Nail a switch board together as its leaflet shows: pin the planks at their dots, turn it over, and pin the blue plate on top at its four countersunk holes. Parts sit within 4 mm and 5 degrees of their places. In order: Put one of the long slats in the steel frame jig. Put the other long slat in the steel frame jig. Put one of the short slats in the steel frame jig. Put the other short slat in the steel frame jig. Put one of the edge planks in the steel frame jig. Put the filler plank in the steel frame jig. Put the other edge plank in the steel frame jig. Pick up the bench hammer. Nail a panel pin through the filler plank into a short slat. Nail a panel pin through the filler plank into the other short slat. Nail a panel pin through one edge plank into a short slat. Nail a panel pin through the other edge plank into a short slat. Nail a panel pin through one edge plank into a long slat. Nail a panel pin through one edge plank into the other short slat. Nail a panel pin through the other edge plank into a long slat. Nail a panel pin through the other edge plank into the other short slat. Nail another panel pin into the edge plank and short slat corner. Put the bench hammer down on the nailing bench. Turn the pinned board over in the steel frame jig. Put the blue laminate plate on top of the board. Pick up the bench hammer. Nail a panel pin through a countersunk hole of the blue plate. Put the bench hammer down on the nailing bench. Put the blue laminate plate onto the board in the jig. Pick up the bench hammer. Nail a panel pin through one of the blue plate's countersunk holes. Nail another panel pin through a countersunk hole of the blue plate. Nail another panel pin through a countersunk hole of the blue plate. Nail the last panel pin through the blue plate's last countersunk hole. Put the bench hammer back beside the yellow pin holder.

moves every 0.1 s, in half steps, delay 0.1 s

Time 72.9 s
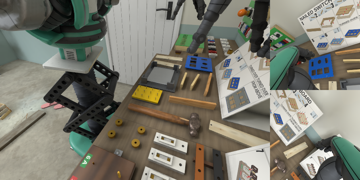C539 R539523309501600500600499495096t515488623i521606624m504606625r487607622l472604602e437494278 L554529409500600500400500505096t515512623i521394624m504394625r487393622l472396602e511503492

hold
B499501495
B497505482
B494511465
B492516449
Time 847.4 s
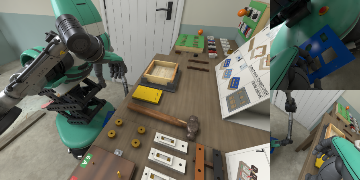C539 R469567351502600505541494591046t515516624i521577625m504577625r487577621l473580609e398568309 L455734436499600499600501490013t517477608i520444609m506455562r490457556l478458551e465639496

B445500500
B452500500
B465500500
B481500499
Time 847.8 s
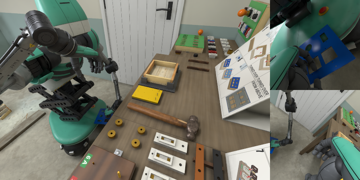C539 R449566360503600505541494591046t515516624i521577625m504577625r487577621l473580609e378568318 L435733445500600499600500490013t517477608i520444609m506455562r490457556l478458551e445638504

hold
hold
hold
hold
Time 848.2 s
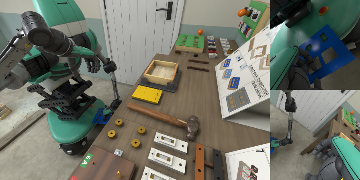C539 R447567360502600505541494591046t515516624i521577625m504577625r487577621l473580609e374568320 L433734446499600499600501490013t517477608i520444609m506455562r490457556l478458551e441639506

hold
hold
hold
hold
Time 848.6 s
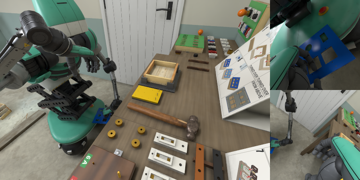C539 R447566361502600505541494591046t515516624i521577625m504577625r487577621l473580609e374568320 L433733446499600499600501490013t517477608i520444609m506455562r490457556l478458551e441638506

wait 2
Rt500496501i501506501m500503501r501497499l500499500
Rt500486501i501517501m501512501r501480490l501488499
Rt500477500i502521500m501522501r502465470l505468487
Rt501477498i502518499m502524500r502468455l506460465
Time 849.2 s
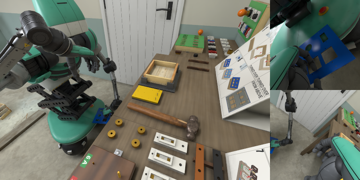C539 R447566360502600505541494591065t514507626i522589627m505585626r488564615l474572608e374568320 L433733446499600499600501490013t517477608i520444609m506455562r490457556l478458551e441638506

Ri501511498m501517498r502484461l504474455
Ri501507498r501497478l501491469
Rm500503499l500501485
Rr500501495l500501495
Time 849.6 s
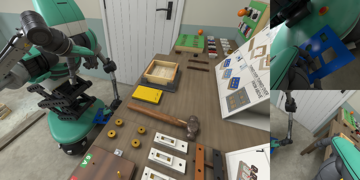C539 R447566360502600505541494591096t515488623i524605624m506606625r490540570l478538564e374568320 L433733446499600499600501490013t517477608i520444609m506455562r490457556l478458551e441638506

Rt500505501i500497501m500498500
R497508492500506500500t500511501i500489501m500492500
R493518482500516500500t500516501i500485501m500487500r500500499
R489532469499526502500t500513500i500488500m500487500
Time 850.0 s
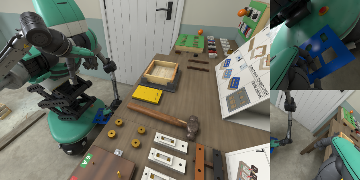C539 R447567360502600505543494590088t516496624i524598626m506601625r490540567l478539560e373568320 L433733446499600499600501490013t517477608i520444609m506455562r490457556l478458551e441638506

R485540460497534501500t499512500i500489500m501487500
R485546454497538503500t499513500i500488500m501488500 Lt501497498i501509494
R483546453497540501500t500514500i500488500m500488500
R483548453499540502500t500505500i500489500m500488500
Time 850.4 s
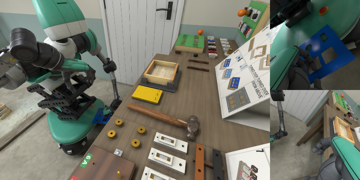C539 R444576351502600503564496577055t515513624i524582625m507584625r490540566l478539560e361571319 L433733446499600499600501490013t517477608i520444609m506455562r490457556l478458551e441638506

R483548453499540502500t500503500i500495500m500495500
R483548453497540503500t500502500i500496500m500495500
R485548454497540503500m500497500
R485548454497540501500t500501500m500499500
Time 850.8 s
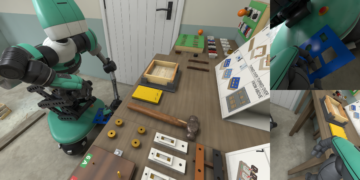C539 R441586342501600501583498556041t515518624i524574625m506575625r490540566l478539560e348572320 L433733446499600499600500490013t517477608i520444609m506455562r490457556l478458551e441638506

R485548454497540501500t500506499i500496499m500497499r500500498l501500499
R488552467500540504500t500500499i500499500m500501500r500500499l501500500 L503498499
R494560484503538508500t500500501i500501500m500500501r500500501 L507498499
R502568505507536514500t500499501m500500501r500500501 L510500498
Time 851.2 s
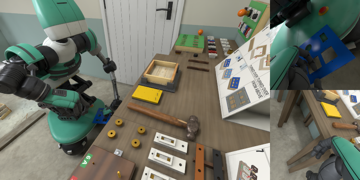C539 R438596334499600502595501531036t515521624i524571625m506574625r490540565l479539559e337571323 L433733446499600499600500490013t517477608i520444609m506455562r490457556l478458551e441638506

R507574525510534517500 L511500500
R511576535514532519500 L511500500
R511578540514532519500 L512498499
R511578540514532519500 L510498498
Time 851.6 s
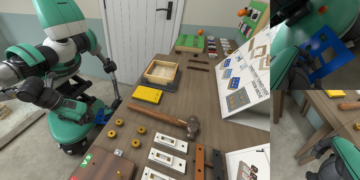C539 R439611339488599511599511508038t515521625i524573625m506573625r490540566l479539560e338572323 L435733446499600499600501490013t518477608i520444609m506455562r490457556l478458551e441638505

R511578540514532519500 L512498499
R509578539514532519500
R509578539515532522500
R509578539515532522500
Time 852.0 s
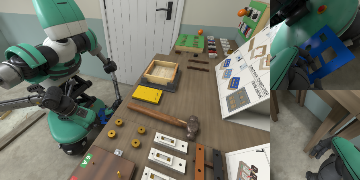C539 R441627347478594525596525488037t515521625i524573625m506573625r490540566l479539560e344576321 L437733445499600499600500490013t518477608i520444609m506455562r490457556l478458551e442638504

R511578540514532519500e544522493
R509578539514532519500
R510578537514532519500
R509580539514532519500
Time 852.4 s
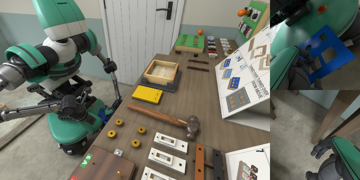C539 R443643355472587540586541471037t515521625i524573625m506573625r490540566l479539560e353581320 L437733445499600499600500490013t518477608i520444609m506455562r490457556l478458551e442638504

R509580539514532519500
R509578539514532519500
R507580538514532519500
R507580540514530519500e542534508
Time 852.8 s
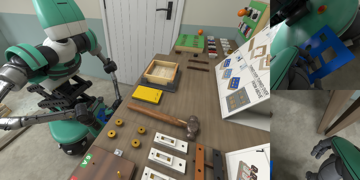C539 R446659364472578555572556458037t515521625i524573625m506573625r490540566l479539560e361588320 L437733445499600499600500490013t518477608i520444609m506455562r490457556l478458551e442638504

R504580541515530520500
R500578544517528521500
R493580551522526520500
R486580557526522520500
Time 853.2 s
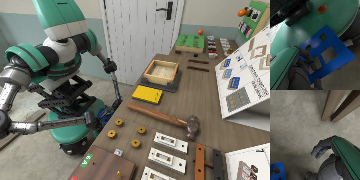C539 R446675373473567570553571453037t515521625i524573625m506573625r490540566l479539560e370595322 L437733445499600499600500490013t518477608i520444609m506455562r490457556l478458551e442638504

R480580561529520519500
R477580562529520519500
R477580562529520519500
R477580562529520519500e518552534
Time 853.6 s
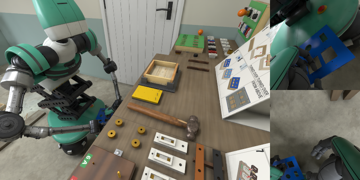C539 R443691386476547585536585463037t515521625i524573625m506573625r490540566l479539560e374606326 L437733445499600499600500490013t518477608i520444609m506455562r490457556l478458551e442638504

R476580564529520519500e518554538
R476580564529520519500
R476580564528518521500
R479580563529518519500
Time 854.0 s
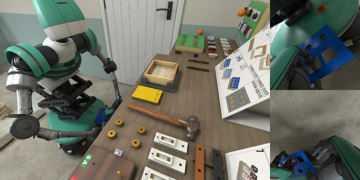C539 R439707399484525595519596478037t515521625i524573625m506573625r490540566l479539560e377618334 L437733445499600499600500490013t518477608i520444609m506455562r490457556l478458551e442638504

R478580565527520518500
R480582557523518517500
R484578547520514515500
R490568528511510509500
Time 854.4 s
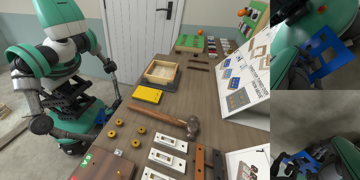C539 R435723412493505600505600496037t515521625i524573625m506573625r490540566l479539560e379632349 L437733445499600499600500490013t518477608i520444609m506455562r490457556l478458551e442638504

R494554513
R500532500
R500514500 Lt499497497
R501502498500500500500
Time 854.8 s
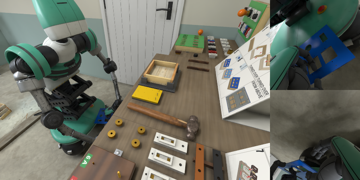C539 R434732414496501600502600499037t515521625i524573625m506573625r490540566l479539560e384639363 L437733445499600499600500490013t518477608i520444609m506455562r490457556l478458551e442638504

R500500500
hold
hold
R501498513498498499500
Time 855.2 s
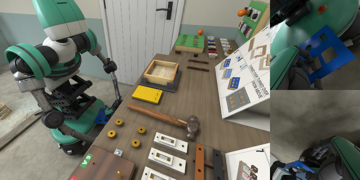C539 R434732414496500600502600500037t515521625i524573625m506573625r490540566l479539560e384639364 L437733445499600499600501490013t518477607i520444609m506455562r490457556l478458551e442638504

R501498527499498497500
R502498536499498497500
R500498535
R499498532
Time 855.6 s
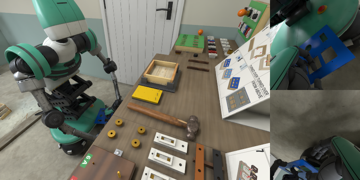C539 R434732420495501600503600499037t515521625i524573625m506573625r490540566l479539560e384639364 L437733445499600499600501490013t518477607i520444609m506455562r490457556l478458551e442638504

R499498528
R499498517501498498500
hold
R500500500500500500500
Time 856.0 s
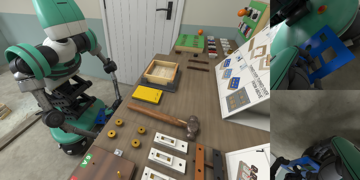C539 R434732424494501600504600499037t515521625i524573625m506573625r490540566l479539560e384640365 L437733445499600499600501490013t518477607i520444609m506455562r490457556l478458551e442638504

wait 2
Rt500506500i500496500m500495500
hold
Rt500506500i500495500m500495500
Rt500506500i500495500m500495500
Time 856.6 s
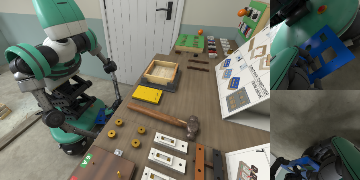C539 R434732424495501600503600499030t515525625i524570625m506570625r490540566l479539560e384640366 L437733445499600499600501490013t518477607i520444609m506455562r490457556l478458551e442638504

Rt500505500m500495500
Rt500505500i500495500m500494500
Rt500505500i500495500m500494500
Rt500505500i500495500m500494500
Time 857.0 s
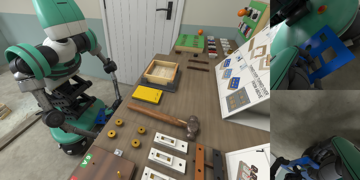C539 R434732424495501600503600499018t515531625i524565625m506564626r490540566l479539560e384640366 L437733445499600499600501490013t518477607i520444609m506455562r490457556l478458551e442638504

Rt500505500i500495500m500494500
Rt500506500i500495500m500494500
Rt500506500i500495500m500494500
Rt500506500i500495500m500494500
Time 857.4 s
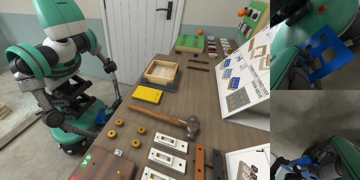C539 R434732424495501600503600499005t515537625i524559625m506556626r490540566l479539560e384640366 L437733445499600499600501490013t518477607i520444609m506455562r490457556l478458551e442638504

Rt500502499i500495500m500499499
Ri500495500
Rt501517493i498494497m499491495r500500499l500500499
Rt503530486i497489494m498484492r500500497l500500497
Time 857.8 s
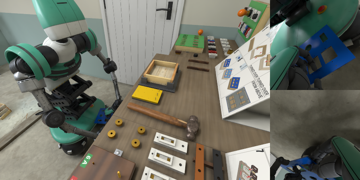C539 R434732424495501600503600499001t515539625i524554626m507554626r490540566l479539560e384640366 L437733445499600499600501490013t518477607i520444609m506455562r490457556l478458551e442638504

Rt505539479i496484491m498480489
Rr500500497l501500497
Rr500500497l501501497
Ri492486493r500500497
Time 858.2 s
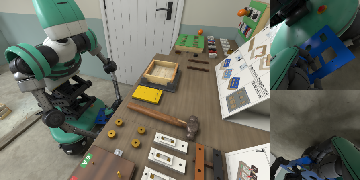C539 R434732424494501600503600499000t516541624i528552624m507552625r490540563l479539557e384640366 L437733445499600499600500490013t518477607i520444609m506455562r490457556l478458551e442638504

Rt505538479m498482490r500500497l500500498
Ri493485493r500500497l500500498
hold
Lt499498499i500504497
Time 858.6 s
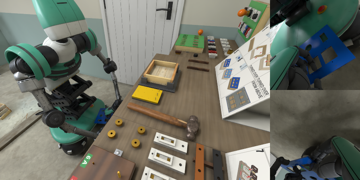C539 R434732424494501600503600499000t515541624i525553625m507553626r490540559l479540554e384640366 L437733445499600499600501490013t517477607i520444609m506455562r490457556l478458551e442638504

Rt506537479i493484492m498481489r500501498l500501498 Lt499500500i500501500
L500500500t500501500i500499500
Lt500502500i500498500
Rr499501499l500501499 Lt500503500i500497500
Lt499506500i499488499m500501505r500502503l500501501
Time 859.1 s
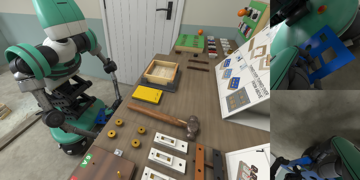C539 R434732424495501600503600499000t515541624i525553625m506553626r491541557l479541551e384640366 L437733445499600499600501490014t517478607i520443609m506455562r490457556l478458551e442638504

Lt497511507i497482499m500501506r500502506l501502505
Ri494483491r500502499 Lt498507504i497484499m500500506r500502506l501501504
Lm500500506r500500503l501501503
Lt501499497m500500505r500500502l501502503
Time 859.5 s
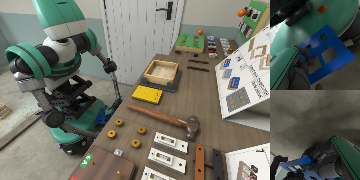C539 R434732424495501600504600499000t515541624i525553625m506553626r490542556l478542551e384640366 L437733445499600499600501490032t515488612i518426608m506456568r490460561l478460555e442638504

Lt500497496i499500500m500501504r500500502
Lt501496496l500500502
Lt501496497m500500501r500500502l500500501
Lr500500502l500500501
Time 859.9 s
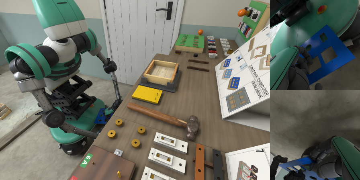C539 R434732424494501600503600499000t515541624i527552624m506552626r490543555l478542550e384640366 L437733445499600499600501490030t515485608i516424608m506457573r490460564l479462558e442638504

Lm500500501l500500501
hold
Rt507538479i492483491 Ll500499501
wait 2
L500478500
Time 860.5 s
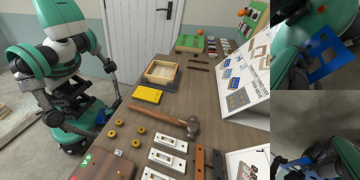C539 R434732424494501600503600499000t515541625i527552624m506552626r490543555l478542550e384640366 L437733445499600499600501490028t517483607i516424608m506457574r490460566l479461559e442638504

L497454501
Ri492482490 L500426504
L501414512502498501500
L514420537502492501500
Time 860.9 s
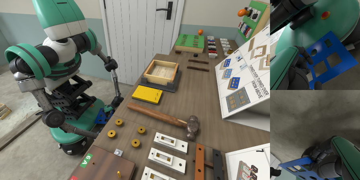C539 R434732424494501600503600499000t515541624i526552624m506552626r490543555l478542550e384640366 L437723446500600498600500490028t517483607i516424608m506457574r490460566l479461559e443636509

L526440566502486501500
L532456586502484501500
L535462590502482501500
L536466592502482501500
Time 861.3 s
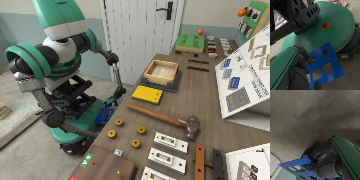C539 R434732424495501600503600499000t515541624i525552624m506552626r490543555l478542550e384640366 L442711459500600499600500499028t517483607i516424608m506457574r490460566l479461559e445629524

L535466594502480501500
L531464594500482500500
L525462594500482500500
L520460594500482500500
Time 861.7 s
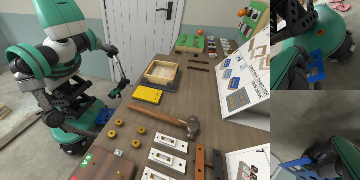C539 R434732424495501600503600499000t515541624i525552624m506552626r490543555l478542550e384640366 L449704477500600500599500512028t517483607i516424608m506457574r490460566l479461559e444617540

L516460594502484501500
L513460591502484501500
L510464583500486500500
L509470565500488500500
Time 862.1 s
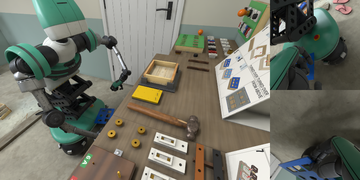C539 R434732424495501600503600499000t515541624i525552624m506552626r490543555l478542550e384640366 L452696496500600500597500524028t517483607i516424608m506457574r490460566l479461559e441601553

Rt509538479i494481490 L505478548500492500500
L504488526
hold
hold
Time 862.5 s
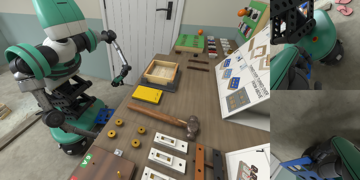C539 R434732424495501600504600499000t515541624i523553625m506552626r490543555l478542550e384640366 L453692504500600500596500529028t517483607i516424608m506457574r490460566l479461559e440589557

Ri496482491
hold
R500494500e503496488
R500484500
